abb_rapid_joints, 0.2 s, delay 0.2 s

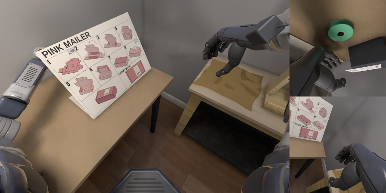R joints 48 85 -27 119 78 -115 37, 402 -198 1058, 16 5 -99, 94 29 17, 50, tips 15 14 124, 21 79 125, 4 79 125, -12 80 122, -28 82 109. L joints 51 70 -69 57 112 -58 142, 704 268 885, 81 -58 9, 13 33 94, 38, tips 15 -21 125, 21 -73 125, 4 -73 125, -13 -74 122, -28 -76 109. Torso joints 429. Base. Head 0 52. Camera 109 0 1283, 61 0 -79, 0 -100 0
T_ROB_R: MoveAbsJ [47.9,84.6,-26.7,119.1,77.8,-115.4,36.5], vmax, fine, tool0;
T_ROB_R: g_MoveTo 50.1;
T_ROB_R: Set_thumb [15.2,14.2,124.0];
T_ROB_R: Set_index [20.8,79.3,125.2];
T_ROB_R: Set_middle [4.2,79.4,125.2];
T_ROB_R: Set_ring [-12.2,79.7,121.6];
T_ROB_R: Set_little [-27.6,81.6,109.0];
T_ROB_L: MoveAbsJ [50.6,69.9,-68.5,57.0,111.6,-58.0,141.5], vmax, fine, tool0;
T_ROB_L: g_MoveTo 37.5;
T_ROB_L: Set_thumb [15.1,-20.6,124.5];
T_ROB_L: Set_index [21.3,-73.0,125.0];
T_ROB_L: Set_middle [4.0,-73.3,125.0];
T_ROB_L: Set_ring [-12.6,-73.8,121.9];
T_ROB_L: Set_little [-27.9,-75.9,109.1];
Set_torso [428.8];
Set_base [0.0,0.0,0.0];
Set_head [0.1,52.1];

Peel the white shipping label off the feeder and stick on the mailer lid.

T_ROB_R: MoveAbsJ [47.9,84.5,-26.7,119.2,77.8,-115.4,36.5], vmax, fine, tool0;
T_ROB_R: g_MoveTo 50.3;
T_ROB_R: Set_thumb [15.3,13.9,124.0];
T_ROB_R: Set_index [20.7,79.5,125.2];
T_ROB_R: Set_middle [4.2,79.5,125.2];
T_ROB_R: Set_ring [-12.3,79.5,121.6];
T_ROB_R: Set_little [-27.7,81.6,108.9];
T_ROB_L: MoveAbsJ [41.3,71.3,-68.0,46.8,114.2,-55.4,137.9], vmax, fine, tool0;
T_ROB_L: g_MoveTo 37.3;
T_ROB_L: Set_thumb [15.3,-20.9,124.6];
T_ROB_L: Set_index [21.3,-73.4,125.1];
T_ROB_L: Set_middle [4.0,-73.6,125.0];
T_ROB_L: Set_ring [-12.6,-73.7,121.9];
T_ROB_L: Set_little [-27.9,-75.8,109.1];
Set_base [-0.3,0.0,0.0];
